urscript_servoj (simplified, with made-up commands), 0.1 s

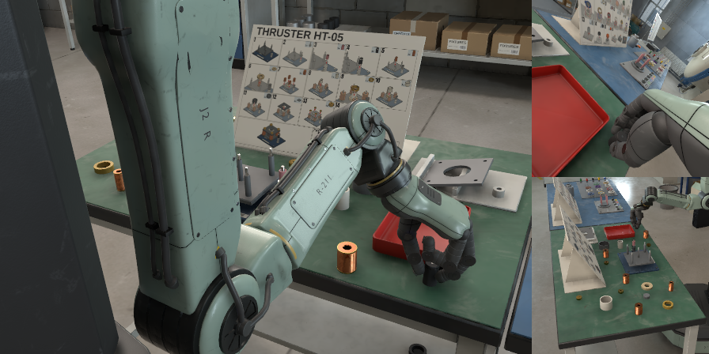R joints -10 -9 115 -35 -92 66, 467 -43 32, 0 0 -100, 48 -88 0, 12, tips 19 40 148, 31 71 150, 8 73 150, -13 48 73. Torso joints 718. Base. Camera -177 -348 565, 62 63 -47, 69 -72 -5
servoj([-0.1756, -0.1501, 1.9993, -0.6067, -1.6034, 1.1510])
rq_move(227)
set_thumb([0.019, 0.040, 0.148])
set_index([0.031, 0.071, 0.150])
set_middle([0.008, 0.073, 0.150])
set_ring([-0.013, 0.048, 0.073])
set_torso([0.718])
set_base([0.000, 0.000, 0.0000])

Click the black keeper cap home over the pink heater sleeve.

servoj([-0.1820, -0.1481, 2.0171, -0.6067, -1.6180, 1.1381])
rq_move(255)
set_thumb([0.021, 0.059, 0.143])
set_index([0.029, 0.060, 0.146])
set_middle([0.007, 0.064, 0.145])
set_ring([-0.013, 0.049, 0.071])
